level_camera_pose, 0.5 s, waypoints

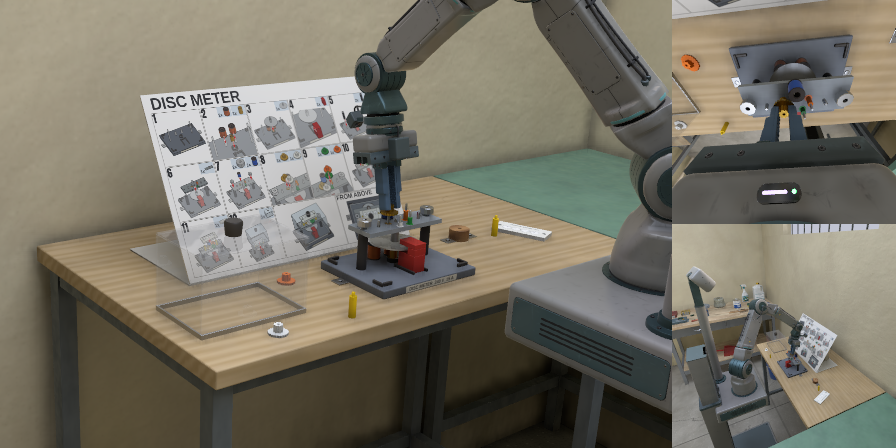R 120 502 1675, 13 98 -15, 78 -1 63, 12. Base. Camera 631, 2 31 95, 100 -5 0
R530626669513598485578499563012 B500500500

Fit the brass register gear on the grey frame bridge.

R530627669513598485577499563009
